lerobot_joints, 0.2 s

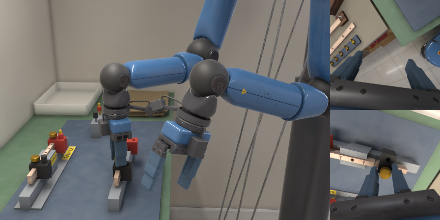R joints -30 18 77 0 -95 20, 485 19 115, 0 0 -100, -18 98 0, 30. L joints 10 -15 125 0 -88 107, 411 275 189, 37 7 -93, -82 -45 -36, 94. Torso joints 817. Base. Camera 562 908 597, -21 -91 -36, -98 22 0
{"right_j1.pos": -30.1, "right_j2.pos": 18.2, "right_j3.pos": 76.8, "right_j4.pos": 0.0, "right_j5.pos": -95.0, "right_j6.pos": 19.8, "right_grip.pos": 32, "left_j1.pos": 10.1, "left_j2.pos": -15.2, "left_j3.pos": 125.2, "left_j4.pos": 0.0, "left_j5.pos": -87.7, "left_j6.pos": 107.3, "left_grip.pos": 100, "t1.pos": 817.0, "forward.pos": 0.0, "left.pos": 0.0, "turn_left.pos": 0.0}

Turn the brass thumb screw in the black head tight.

{"right_j1.pos": -30.1, "right_j2.pos": 18.3, "right_j3.pos": 76.7, "right_j4.pos": 0.0, "right_j5.pos": -94.9, "right_j6.pos": -9.7, "right_grip.pos": 32, "left_j1.pos": 10.1, "left_j2.pos": -15.2, "left_j3.pos": 125.2, "left_j4.pos": 0.0, "left_j5.pos": -87.7, "left_j6.pos": 107.3, "left_grip.pos": 100, "t1.pos": 817.0, "forward.pos": 0.0, "left.pos": 0.0, "turn_left.pos": 0.0}
